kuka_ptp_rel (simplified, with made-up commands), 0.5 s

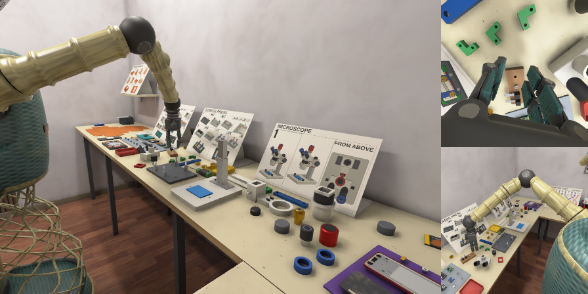R joints 117 5 51 91 -58 -54 2, 740 144 79, 1 6 -100, -91 43 1, 40. Torso joints 552. Base. Camera 461 -1110 393, 40 88 -25, 91 -41 2

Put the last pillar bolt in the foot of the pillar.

PTP_REL {A1 -2.14, A2 -2.51, A3 1.19, A4 -2.58, A5 -1.10, A6 -0.72, A7 -5.35}
SET_torso({t1 1.1})
